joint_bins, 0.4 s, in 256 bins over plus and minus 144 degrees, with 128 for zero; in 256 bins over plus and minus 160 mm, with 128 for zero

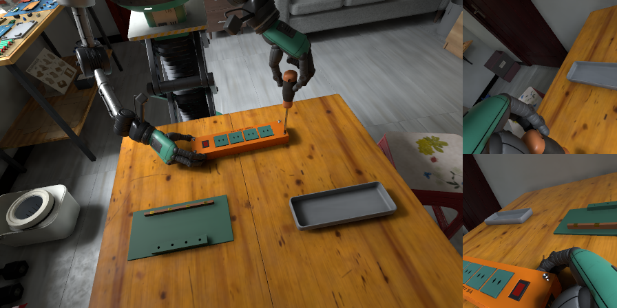R joints 15 13 -27 86 69 -41 4, 468 48 704, -20 81 -55, 97 24 0, 68, tips 15 6 125, 23 90 125, 7 89 125, -10 43 56, -22 42 51. L joints 114 62 -115 118 57 -95 116, 485 310 896, -1 4 -100, -52 -85 -3, 24, tips 14 -27 124, 23 -65 125, 6 -67 126, -10 -43 56, -21 -38 54. Torso joints 218. Base. Camera 961 143 1237, -64 0 -77, 13 99 -10

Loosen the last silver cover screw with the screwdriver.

128 128 128 128 128 128 128 140 128 128 128 128 128 128 128 128 128 128 128 128 128 128 128 126 120 130 115 142 118 149 25 128 128 128 128 128 128 128 128 128 128 128 128 128 128 128 127 128 128 128
